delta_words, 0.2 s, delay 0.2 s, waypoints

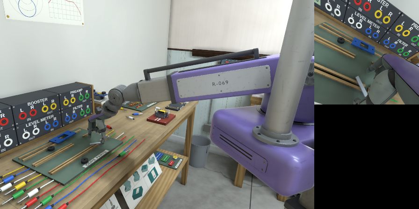R -237 422 766, -3 99 -14, -81 6 58, 41, tips 15 7 122, 16 90 122, 7 36 87, -9 31 78, -18 32 70. Base. Camera 466, 2 32 95, 100 -5 0

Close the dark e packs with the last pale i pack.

R right 1 away 1 tipaway 4 ccw 29 close 7t499505500i499491501m500500500r500500499l500500500 B500500500
